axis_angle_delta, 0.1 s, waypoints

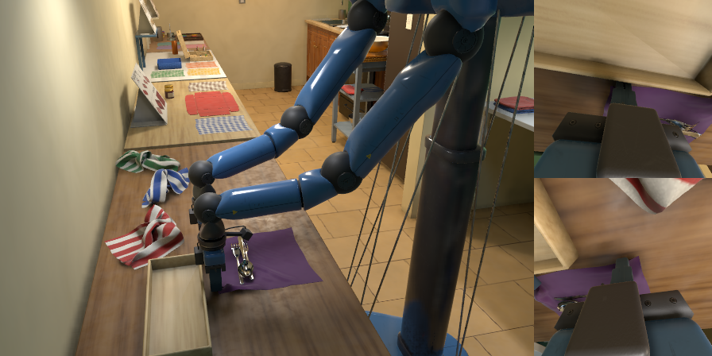R 601 -52 819, 0 0 -100, 0 -100 0, 0. L 598 137 814, 0 0 -100, -1 -100 0, 2. Base. Camera 647 1065 1540, -18 -89 -42, -98 21 -2

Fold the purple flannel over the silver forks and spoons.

right position: -0.1 -0.1 0.0; rotation: -0.19 0.98 -0.11 0.1; gripper: 0.2
left position: 0.0 0.1 0.0; rotation: 0.01 -0.05 -1.00 0.5; gripper: 0.3
base: 0.1 0.0 0.0
